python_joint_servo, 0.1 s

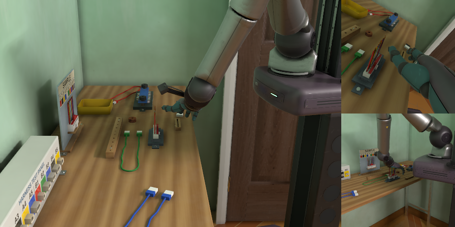R joints -44 56 -33 121 143 -32 -18, 398 -75 71, 17 -22 -96, -22 -96 18, 34, tips 69 90 82, 23 140 101, 4 139 115, -17 123 114, -37 91 104. Torso joints 716. Base. Camera 689 1033 548, -22 -91 -35, -97 23 1
arm.servo_j([-0.774, 0.975, -0.569, 2.120, 2.499, -0.554, -0.314])
arm.gripper.move(0.034)
arm.move_thumb(0.069, 0.090, 0.082)
arm.move_index(0.023, 0.140, 0.101)
arm.move_middle(0.004, 0.139, 0.115)
arm.move_ring(-0.017, 0.123, 0.114)
arm.move_little(-0.037, 0.091, 0.104)
torso.move(0.716)
base.move(0.000, 0.000, 0.000)

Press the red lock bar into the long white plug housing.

arm.gripper.move(0.027)
arm.move_thumb(0.060, 0.102, 0.073)
arm.move_index(0.027, 0.142, 0.100)
arm.move_middle(0.004, 0.147, 0.109)
arm.move_ring(-0.017, 0.144, 0.099)
arm.move_little(-0.042, 0.119, 0.088)
